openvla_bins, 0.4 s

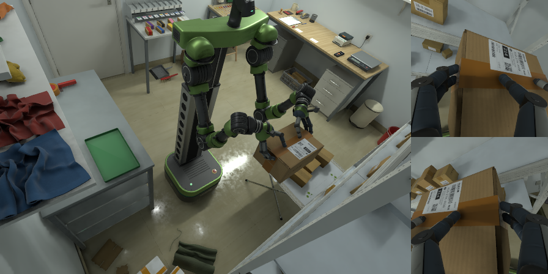R 329 64 1036, 60 76 24, -73 65 -20, 71, tips 0 -44 145, 12 42 146, -12 46 146. L 490 -10 1128, 9 99 -5, -76 3 -65, 72, tips 0 44 146, 12 -42 147, -12 -47 146. Base. Camera 1333, 16 -61 -77

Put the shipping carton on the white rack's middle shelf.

127 128 128 128 128 128 114 128 128 128 128 129 129 128 128 128 127 128 128 128 128 128 115 128 128 127 128 128 128 128 128 128 192 129 129
